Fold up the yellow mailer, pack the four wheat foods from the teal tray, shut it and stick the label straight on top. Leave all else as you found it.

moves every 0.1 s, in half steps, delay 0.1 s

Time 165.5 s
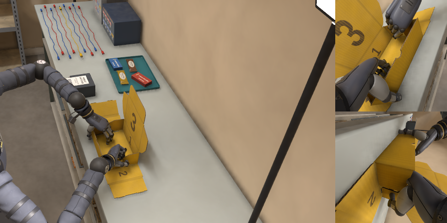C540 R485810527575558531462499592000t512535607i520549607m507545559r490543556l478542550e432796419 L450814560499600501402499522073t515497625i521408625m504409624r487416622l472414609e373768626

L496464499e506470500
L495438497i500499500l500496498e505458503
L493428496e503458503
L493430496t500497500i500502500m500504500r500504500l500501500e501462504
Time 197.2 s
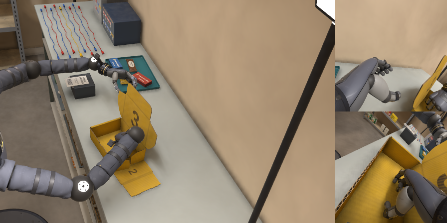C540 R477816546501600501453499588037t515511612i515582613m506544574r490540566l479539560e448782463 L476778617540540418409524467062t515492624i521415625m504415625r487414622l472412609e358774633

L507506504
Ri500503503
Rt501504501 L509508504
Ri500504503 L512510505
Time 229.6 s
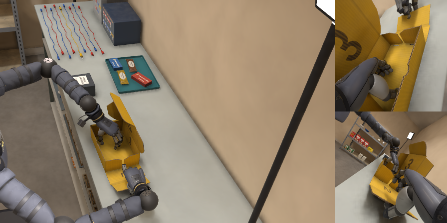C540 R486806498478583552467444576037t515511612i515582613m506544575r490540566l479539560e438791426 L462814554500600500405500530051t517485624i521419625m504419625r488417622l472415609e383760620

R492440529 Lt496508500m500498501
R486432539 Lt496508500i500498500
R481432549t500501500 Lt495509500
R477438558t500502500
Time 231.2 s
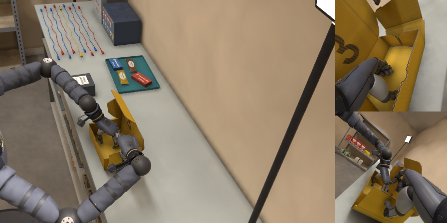C540 R479785514478582553467442575035t515513612i515582613m506544575r490540566l479539560e441787430 L461814554501600500405501530050t512487624i521423625m504421625r488417622l472415609e383760620

R544532429t501500500 Lt503497500i500497500m500498500
R547524431t500499500e501484483 Lt503498500
R546516435499500496500 Lt503499501i500497501
R541510440501500487500t500499500 Lt503500501i500496501m500498501
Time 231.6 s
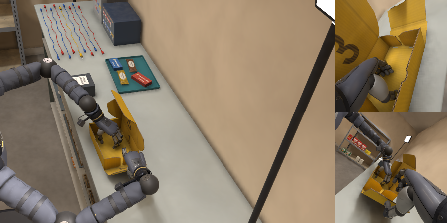C540 R487790499478582553467443575036t515512612i515582613m506544575r490540566l479539560e441785427 L461814554501600500405501530050t512487623i521423625m504420625r488417622l472415609e383760620

R533504447501500475500
R526504453501502468500
R526504453501502466500 Lt503500500m500498500
R525504456502502470500 Li500495500
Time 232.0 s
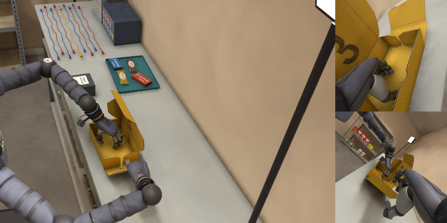C540 R493790489494584554458449575036t515512612i515582613m506544575r490540566l479539560e440783423 L461814554501600500405501530050t512487624i521423625m504420625r488417622l472415609e383760620

R521504463501502475500 Lt503501501
R516504475501502481500
R511502488
hold
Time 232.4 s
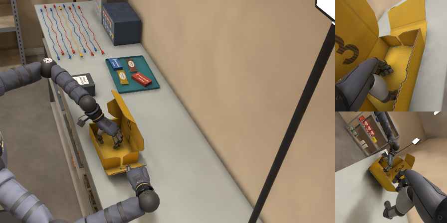C540 R497790482509583555450456575036t515512612i515582613m506544575r490540566l479539560e437783417 L462814554500600500405500530052t512487624i521422625m504419625r488417622l472415609e383760620

hold
R503504503
Rt500499500i500501501
Rt501496505i500506506m500500509r500499504l500500501
Rt502488510i502514511m499508529r499499521l501497511
Rt501482510i504519509m498536546r497523548l499507536
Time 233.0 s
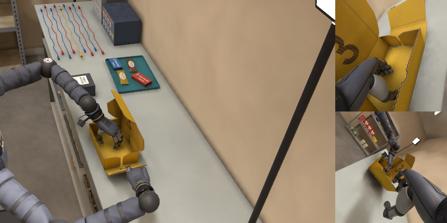C540 R496790482509583555450456575039t515510613i515584615m506543577r490540567l479539560e437783417 L462814554500600500405500530052t512487624i521421625m504419625r488417622l472415609e383760620

Rt499482506i505513505m498558539r497552551l495539547
Rt500489501i502506501m499552519r498563531l491565529
Rt499496500i502503500m499527504r500545507l494553507
Rt499498499m500511499l498529493
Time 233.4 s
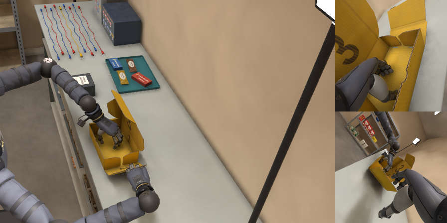C540 R496790482509583555450456575096t516489623i520604625m504600626r487594624l472587609e437783417 L462814554500600500405500530052t512487624i521421625m504419625r488417622l472415609e383760620

Rt499499500r500507498l500510495
Rr500503499
hold
R505504503500500500500t500508501i500497501m500496500r500497500l500497502
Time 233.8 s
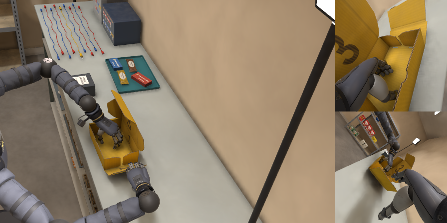C540 R496790482509583555450456575096t515488623i521606624m504606625r488606622l472603603e437783417 L462814554500600500405500530052t512487624i521421625m504419625r488417622l472415609e383760620

R513516509503500495500t500511501i500489501m500488500r500488500l501490505
R520530519506498492500t500514501i500489501m500487500l501490505
R518544528507498490500t500506500i500488500m500488500r500489500l500496502
R511550538506500492500t500505500i500496500m500495500r500496500l500497501e495522512
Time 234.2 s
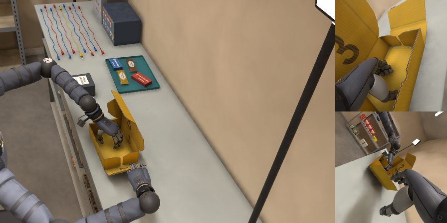C540 R499794485512581558448456573079t515501624i521594626m504594625r488595622l473593608e438785420 L462814554500600500405500530052t512487624i521421625m504419625r488417622l472415609e383760620

R497536549505498496500t500501500i500499500m500499500r500496500
R485512556509496502500t500507500i500499500m500499500
R481492559514492506500t500501500
R482486561519490509500t500503500i500499500
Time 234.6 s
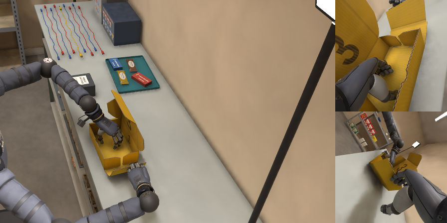C540 R497798495512577563446452569070t515506624i521591626m504591625r488590622l473591608e438790424 L462814554500600500405500530052t512487624i521421625m504419625r488417622l472415609e383760620

R481486564520490511500t500498500i500499500m500499500
R481490566520490511500
R481494566519490509500m501499501
R481500564517490508500e502516535
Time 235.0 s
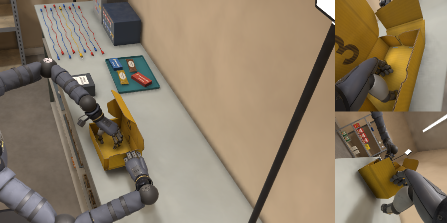C540 R492795507503568573445440558070t515505624i521589626m504590625r488590622l473591608e438793430 L462814554500600500405500530052t512487624i521421625m504419625r488417622l472415609e383760620

R480506562514492506500
R481510559514494506500
R482518555512494505500m499500499
R485522550507496504500i501501500
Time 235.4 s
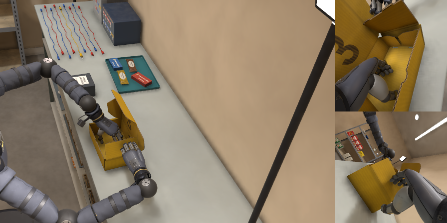C540 R487794520495559581445431547070t515504624i521589626m505589626r488590622l473591608e438797438 L462814554500600500405500530052t512487624i521421625m504419625r488417622l472415609e383760620

R487522543507496504500
R488522539507496504500
R495516526
R501508512
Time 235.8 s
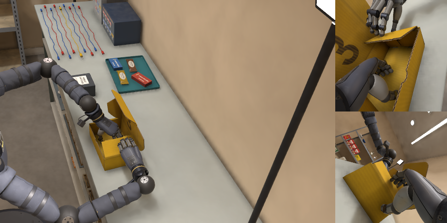C540 R483798530490553584445426540070t515504624i521590625m504589625r488590622l473591608e437801445 L462814554500600500405500530052t512487624i521421625m504419625r488417622l472415609e383760620

hold
hold
R502506508490504494500t500501500r500495500l500495501
R501510512481508491500t500508500i500496500m500498500r500494500
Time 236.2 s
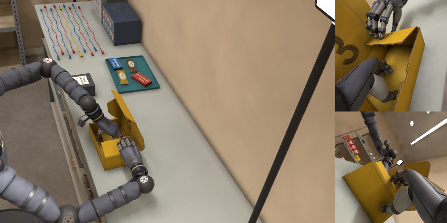C540 R483799530492555583445428542071t515504624i521590625m504589625r488589622l473590609e437801445 L462814554500600500405500530052t512487624i521421625m504419625r488417622l472415609e383760620

R504510513476512490500
R504510513474512489500t500508500i500495500m500497500r500497500l500498500
R503512512473512487500t500507500i500494500m500497500r500497500l500498500e505484474
R503512512475514484500l500498500e504482472
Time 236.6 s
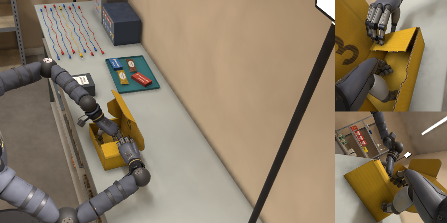C540 R483800532504569572443442559064t515509624i521588625m504586625r488583622l473585609e438799440 L462814554500600500405500530052t512487624i521421625m504419625r488417622l472415609e383760620

R505514511475516484500t500507500i499494500m500497500r500497500l500497500
R505514509475516484500
R504514507476516482500t500506500i500494500m500497500r500497500l500498500
R504514507478516479500t500506500i500494500m500497500r500497500l500498500
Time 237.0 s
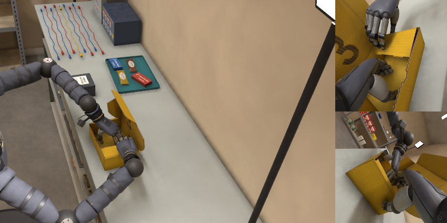C540 R484802533520579557445461574056t515513624i521584625m504583625r488580622l473582609e439795435 L462814554500600500405500530052t512487624i521421625m504419625r488417622l472415609e383760620

R506514507478516479500m500497500r500497500l500497500
R507512504481514483500t500506500i500495500m500497500r500497500l500497500
R507510502489508491500i500495500m500497500r500497500l500497500
Rt500505500i500494500m500497500r500497500l500497500
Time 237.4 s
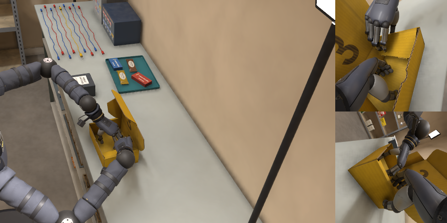C540 R485804533535583545448477583049t515517624i521581625m504579625r488577622l472578609e440792433 L461814554500600500405500530052t512487624i521421625m504418625r488417622l472415609e383760620

Rt500505499i500494500m500497500r500497500
R505504503500500500500t500505499i500494500l500498500
R505504503t500506499m500498500r500498500l500498500
Rl500498500
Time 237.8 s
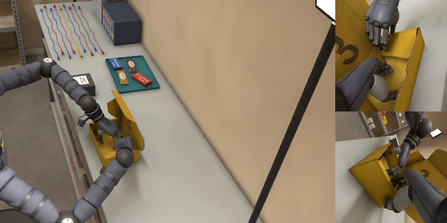C540 R485804533535582544449477583046t515517624i521579625m504576625r488574622l472576609e440792433 L461814554500600500405500530052t512487624i521421625m504418625r488417622l472415609e383760620

Rt500507500i500494500m500498500r500498500
Rt500508499i500494499l500499500
R505506503496502495500t500510499i500493499m500498500l500499500
R505510503492508488500t500512498i500492499m500497499r500499500l500498500
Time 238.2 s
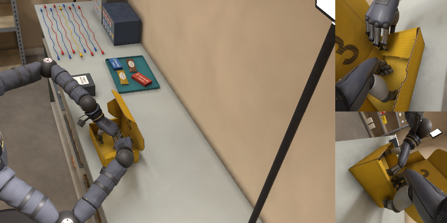C540 R485804532536582543449479583042t515519624i521577625m504574625r488572622l472574609e439792432 L462814554500600500405500530052t512487624i521421625m504419625r488417622l472415609e383760620

R504510501489512482500t500513498r500499500
R504510501490512480500t501513498i500492499m500497500r500498500l500498500
R504508501493510481500t501513498i500492499m500497500r500498500l500498500
R504508501496508485500t501513498i499491499m500497500r500497500l500497500
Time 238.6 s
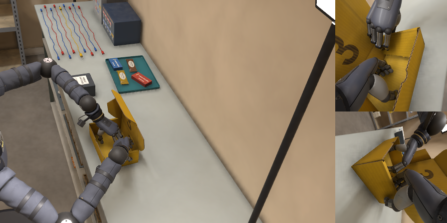C540 R486805532551579534454491588032t515525624i521572625m504570625r488570622l472572609e439791430 L462814554500600500405500530052t512487624i521421625m504419625r488417622l472415609e383760620

R506508498498506486500t501514497i499491499m500496500r500497500
R504510499501504487500t501515496i499492498m500496499r500497500l500497500
R504512499500502492500i500492498m500496499r500497500l500497500
R504514499t502512497i500492498r500497500l500497500
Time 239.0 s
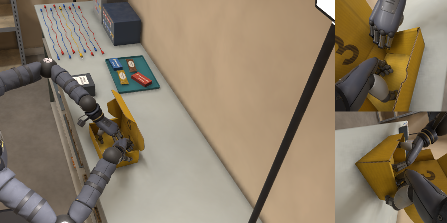C540 R486806531559574532457496590021t514530623i521567624m504566624r488566622l472568609e438792427 L462814554500600500405500530052t512487624i521421625m504419625r488417622l472415609e383760620

R506518500m500498500
R504524501l500498500
R504528501t503510498i500494499m500499500r500499500
R504534501m500499500r500499500
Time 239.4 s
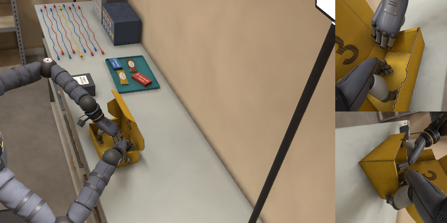C540 R486808530559574532457496590018t513532623i520566624m504564624r488564622l472566609e437793427 L461814554500600500405500530052t512487624i521421625m504418625r488417622l472415609e383760620

R504536501t504511497i500493499m500498500l501499500
R506536500i500492498r500499500
R506534500
hold
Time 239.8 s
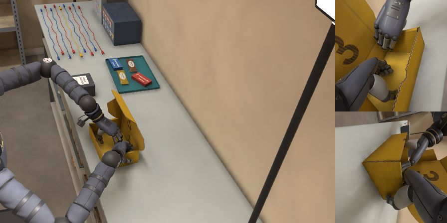C540 R486810530560573533456495590020t513531623i520567624m504564624r488563622l473565609e436794427 L461814554500600500405500530052t512486624i521420625m504418625r488417622l472415609e383760620

hold
hold
R506522500t505521493i501488497m501496499
R506516498t505525490i501486496m501494498
R506510500t505526490i500485496l500499500
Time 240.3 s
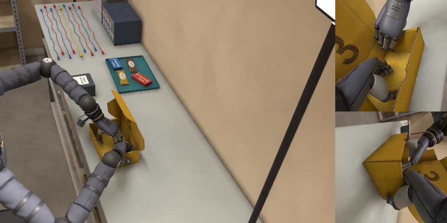C540 R486810530560573533456495590019t513532623i520567624m504565624r488563622l473565609e436794427 L461814554500600500405500530052t512486624i521420625m504418625r488417622l472415609e383760620

R506504500i500484496r500499500
R504500501498500501500m500493498
R504496501
R502494501
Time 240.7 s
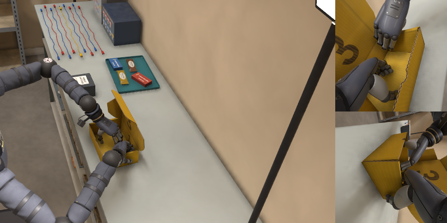C540 R487809530559574532456496590018t514532623i521566625m504564624r488562622l473564609e437793427 L462814554500600500405500530052t512487624i521421625m504419625r488417622l472415609e383760620

R502492501t503527490i499483495m500492498r500498500l500498500
Rt502520493i499487496m500494498
Rt501518494i500488497m500495499
Ri500488497m500495498
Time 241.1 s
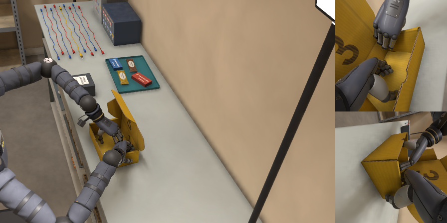C540 R487809530559574532456496590017t515532624i521566625m504563625r488560622l473562609e437793427 L462814554500600500405500530052t512488624i521421625m504419625r488417622l472415609e383760620

Rt501521492i500487496
R502496501t500525490i499485495m500494497
Rt501527488i499484494m500493497
Rt500521492i499488496m500495498
R501500502499500504500t500507498i500496499m500499500
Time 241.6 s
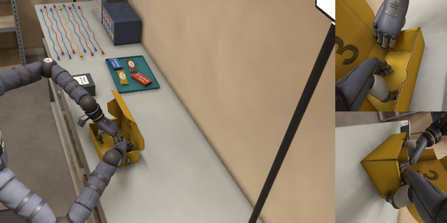C540 R487808530559574532456496590016t516533624i522565625m504562624r488560622l473562609e437793427 L462814554500600500405500530052t512488624i521421625m504419625r488417622l472415609e383760620

R499502502496500509500t500499500i500501500m500501500r500501500l500501500
R496508501490500517500t500498500i500503500m500503500r500503500l500503500
R494514500487500527500t500498500i500504500m500503500r500504500l500504500
R492520500485500533500m500502500
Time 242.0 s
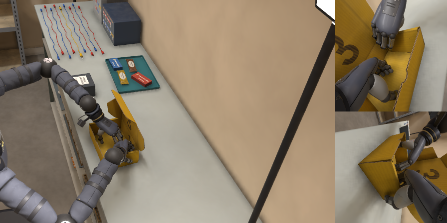C540 R485809530550582528457495590024t515528624i522569625m504565625r488563622l473564609e439791430 L462814554500600500405500530052t512487624i521421625m504419625r488417622l472415609e383760620

R494522500483500534500m500501500r500501500l500501500
R496518499485500533500
R497516497486500531500t500505499i499499500
R499510496491500519500t501514497i499494499m500497499r500498499
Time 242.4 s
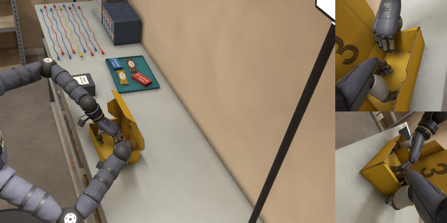C540 R483812529529594519458495591026t515527624i521570625m504567625r488564622l473566609e442789436 L462814554500600500405500530052t512487624i521421625m504419625r488417622l472415609e383760620

R503506497t502521494i499490498m500495499r500497499
R505504496t503525492i500488497m500493498r500496499
Rt504526490i500487496m501492497r500495498
R505502496t504528489i500485496m501491497r500494498
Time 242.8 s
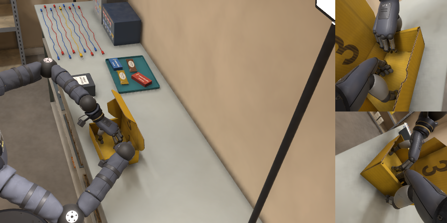C540 R483813529526595517458495591021t514531624i521568625m504567625r487565622l473565609e443789437 L462814554500600500405500530052t512487624i521421625m504419625r488417622l472415609e383760620

R503500497i499486496
R504498499i499486496m500491497l500499500
R502496501t504526489i499487496m500491497l500498500
R501494502r501496499l500498500
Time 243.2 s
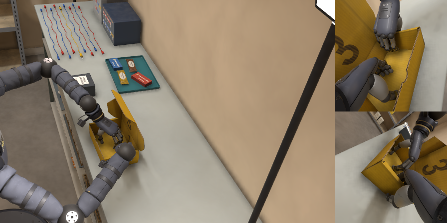C540 R483813528526595517458495591012t515536623i521563624m504562624r487562621l472565609e443788436 L462814554500600500405500530052t512488624i521421625m504419625r488417622l472415609e383760620

R501492504r501496499l500498500
Rt504525489i500490497m500493498l500498500
Rr500497499
Rt504524489l500498500
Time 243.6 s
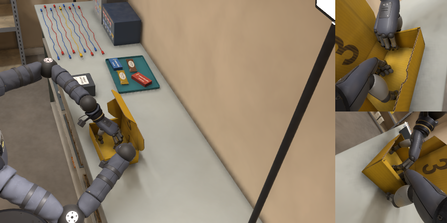C540 R484813527526595516458496591006t515538623i521559623m504559623r488559620l472562609e443788436 L462814554500600500405500530052t512488624i521422625m504419625r488417622l472415609e383760620

Rt504525489i499492497m501494498r500497499l500498500
hold
Rt503519492i500494498m500496499r500498500
R498498509t501507498i500498500m499499500r500499500
R498502509t500501500i500504501m500502501r500503501
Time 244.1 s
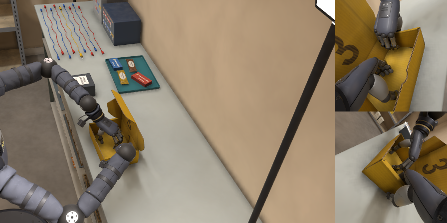C540 R484813527526595517458496591005t515538623i521558623m504558624r488559620l472560609e443788436 L462814554500600500405500530053t512488624i521422625m504419625r488417622l472415609e383760620

R498502507t502514496i500499500m500499500r500501501
Rt504526489i500493497m501496498r500499500
R501500504t504530486i500489496m500494497
R500498506m500494498r500497499l500499500
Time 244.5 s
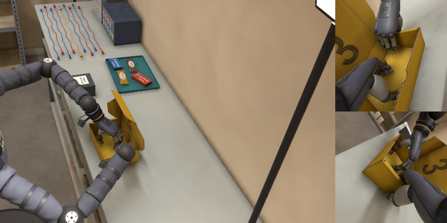C540 R483813527526595517458495591004t514539623i521558623m504558624r488559621l472560609e443788436 L462814554500600500405500530053t512488624i521422625m504419625r488417622l472415609e383760620

R500496508t504527487i499490496
R500494508e504492499
Rm501494497
R500492508
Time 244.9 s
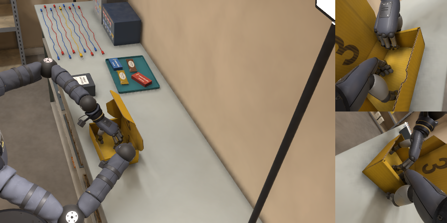C540 R483813527526595516458496591004t514539623i520558623m504558624r488559621l472559609e443788436 L462814554500600500405500530053t512488624i521422625m504419625r488417622l472415609e383760620

hold
hold
R504498507508500485500t504525489i500492497m500495498
R507502509515500471500t503523490i500493498
R508504508519500464500t503521491i500494498
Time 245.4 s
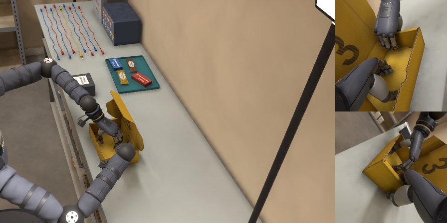C540 R484813527532593519458496591004t515539623i520558623m504558624r488559621l472560609e441789433 L462814554500600500405500530053t512488624i521421625m504419625r488417622l472415609e383760620

R513504509519500464500t502520492m500495498r500498500l501498500
R513506511517500464500t502519493
R513508511515500467500t501518493i500495498
R510516507512500478500r501496499
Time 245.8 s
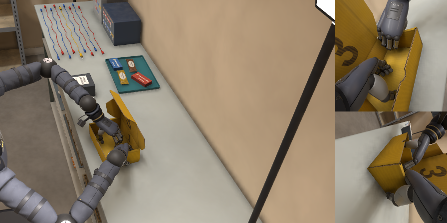C540 R486813529553580529456496590005t517539624i521558624m504559625r487559622l473560610e437793427 L462814554500600500405500530053t511486624i520419625m504418625r488417622l472415609e383760620

R510530506t497518493i500495499m500495498l500499499
R507538504t498519493m500497499r500497499
R507542504
R509542504m500497498
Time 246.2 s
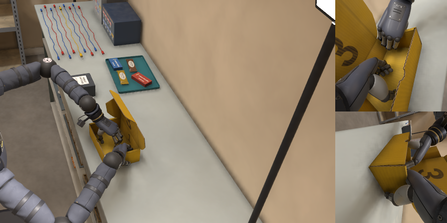C540 R486813529556577531457496590005t518538624i521557624m504558625r488559622l473560609e437794427 L461814554501600500405501530052t511485624i521418625m504418625r488417622l472415609e383760620

hold
hold
R510530506504498491500t500509497i500498499m500498500r500498499
R513522509504496491500t501500500i500499500m500500501r501500500l501500500
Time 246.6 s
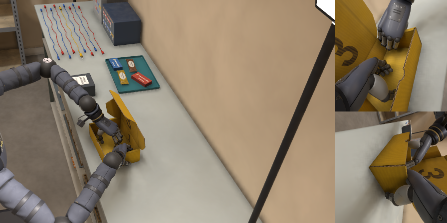C540 R486813529556577530457496590005t518538624i521557624m504559625r487559622l473560609e437794427 L461814554501600501405500530052t511485624i521418625m504418625r488417622l472415609e383760620

R513512511t500498500i500501500m500501500r500502500l500502500
R513502511506496490500t499498500i500503500m500503500r500503500l500504500
R513494511504496493500t499498500i500505500m500505500r500505500l499505500
R513486509t498492499i500509501m500508500r500509500l500508500
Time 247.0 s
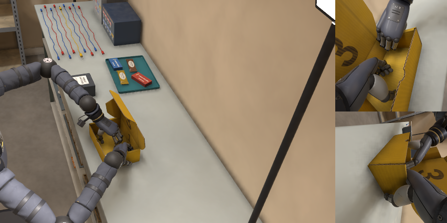C540 R487812531557576532454496589013t518533625i521560624m504561625r487562622l473563609e437794428 L462814554500600500405500530052t511486624i521419625m504419625r488417622l472415609e383760620

R510480507503498497500t497482499i500518501m500516500r500512500l499515500
R505476505501496498500t497474499i500524501m500521500r500516500l499522500
R498466501t498481500i500517501m500515501l500517500
R493452496t499491500i500508500m500509500r500512500
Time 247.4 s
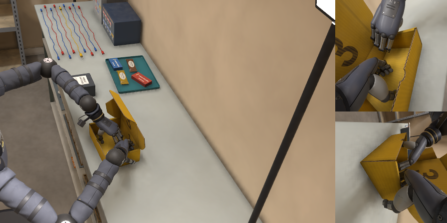C540 R488806532557574534452496588058t515510624i521584625m504582625r488578622l472585609e439791429 L462814554500600500405500530053t511487624i521419625m504419625r488417622l472415609e383760620

R489444491l500503500
R490442488501502502500l500501500
R498448486505504509500
R506460484507506519500
